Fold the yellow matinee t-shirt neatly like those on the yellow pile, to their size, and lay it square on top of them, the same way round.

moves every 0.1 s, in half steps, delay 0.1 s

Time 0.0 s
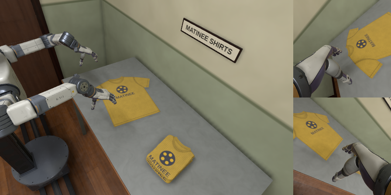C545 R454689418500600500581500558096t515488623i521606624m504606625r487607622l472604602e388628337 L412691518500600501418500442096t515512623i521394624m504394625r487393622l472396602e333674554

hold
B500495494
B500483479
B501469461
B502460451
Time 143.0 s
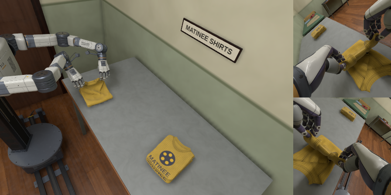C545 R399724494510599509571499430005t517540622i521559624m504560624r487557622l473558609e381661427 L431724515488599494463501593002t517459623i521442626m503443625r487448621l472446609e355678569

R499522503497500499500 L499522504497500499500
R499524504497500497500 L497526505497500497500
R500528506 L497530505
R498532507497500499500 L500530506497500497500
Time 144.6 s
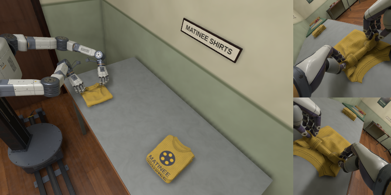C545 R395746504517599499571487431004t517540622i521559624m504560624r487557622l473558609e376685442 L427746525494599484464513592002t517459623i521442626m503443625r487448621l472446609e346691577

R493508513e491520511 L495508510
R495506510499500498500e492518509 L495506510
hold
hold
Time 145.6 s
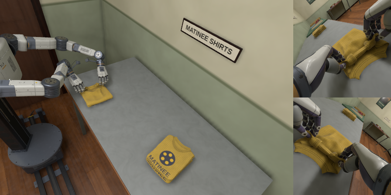C545 R394747505518598499571486431004t517540622i521559624m504560624r487557622l473558609e375689443 L426747526495598483464513592002t517459623i521442626m503443625r487448621l472446609e345692577

R508500491e500516487 L508500491
R504498492501500502500t499505499i499495499e502508487 Lt499494498i499506498m501502499r500498500l500498500
R501496496503500503500 L502500499503500501500t499504500i500500499m501497500r500492500l500494500
R497498499503500503500t499501499i500497499m500499500r500501500l500502500 L501500502505500503500t498510501i500496499m500494500r500489500l500491500
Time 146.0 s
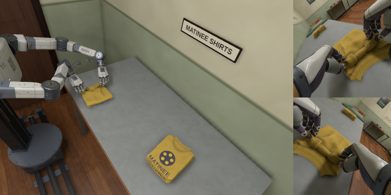C545 R395747504516599500571488430004t516540622i521559625m504560624r487557622l473558609e375691441 L427747525494599484464513592003t517460623i521442626m504442625r487446621l472444609e346692576

R496498501505500503500t499494501i500502500m500503501r500506500l500506500 L501500502505500503500t498510501i500495500m500494500l500492500
R496500501505500503500t499489502i500506501m500505501r500509500l500507500 L499500504505500503500t498512501i500493500m500494500r500492500l500492500
R497500503505500503500t499487502i500508501m500507501r500509500l500508500 L497500505505500503500i500494500m500494500r500493500l500492500
R497500503505500503500i500507500m500506500r500507500l500507500 L497500505505500503500t500505500l500493500
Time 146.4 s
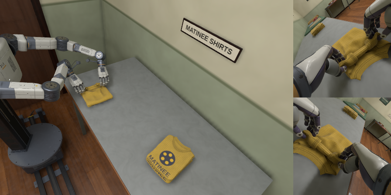C545 R394746504515599503571492430019t515530624i521564625m504564625r487565622l473565609e375692439 L427747526492599488464508593023t514473624i521435625m504435625r487434621l472434609e347691576

R497500503505500503500t500494500i500505500m500505500r500505500l500506500 L499500504506500505500t501504500i500495500m500495500r500495500l500494500
R497500503503500503500t500496500i500504500m500504500r500504500l500505500 L499498504l500496500
R497498503503500503500t500495500i500505500m500505500r500505500l500505500 L499498503503500503500t500504500i500495500m500495500r500495500l500495500
R497498503506500505500l500504500 L497500505505500503500
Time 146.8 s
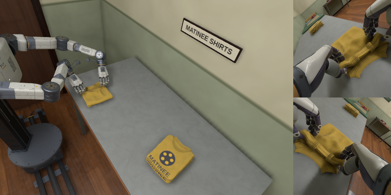C545 R394746505512599506571495430032t515523624i521570625m504570625r487571622l472573609e375692439 L426747527490599491463505593032t515477624i521430625m504429625r487429621l472427609e348690575

R497498503t500495500i500505500m500505500r500505500l500505500 L499500504505500503500t500505500i500495500m500495500r500495500l500495500
R497500503505500503500i500503500 L499498504505500503500m500497500
R497500503505500503500 L499498503503500503500
L499500503503500503500
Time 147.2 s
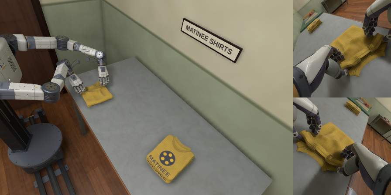C545 R393746506510599510571499430041t515519624i521575625m504575625r487575622l472577609e375693438 L426747528488599494463501593041t515481624i521425625m504425625r487424621l472422609e348689575

hold
hold
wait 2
R497500505l500501500 L497498503497500499500
R494500508497500499500t500499500i500501500m500501500r500501500 L492500507t500501500m500499500r500499500l500499500
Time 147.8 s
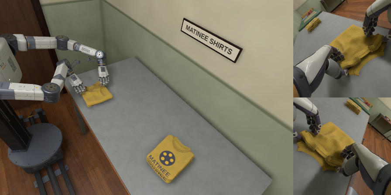C545 R393746506510599510571500430041t515519624i521575625m504575625r487576622l472577609e375693438 L426746529487599495463500593042t515481624i521425625m504425625r487424621l472422609e348688575

R493500513 L487500511497500497500
R493500513495500497500t500498500i500501500m500501500r500501500l500501500 L485500511497500497500i500499500m500499500l500499500
R493502513495500497500t500499500i500501500 L485502513495500497500t500501500
R494504514494500495500t500498500i500502500m500501500r500501500l500502500 L487504512495500497500t500502500i500498500m500499500r500499500l500499500
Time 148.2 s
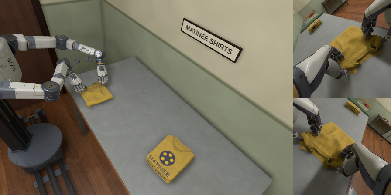C545 R391746509511599507571497430044t515517624i521576625m504576625r487577622l472579609e374693442 L423747531489599492463503593043t515482624i521424625m504424625r487423621l472421609e345689579

R493504513494500495500t500499500i500501500 L488504510495500497500
R495504510494500495500t500499500i500501500m500501500r500502500 L490502509494500495500m500499500r500499500l500499500
R496506508494500495500m500501500r500501500 L492504507494500495500m500499500
R497506503494500495500 L495504504492500496500
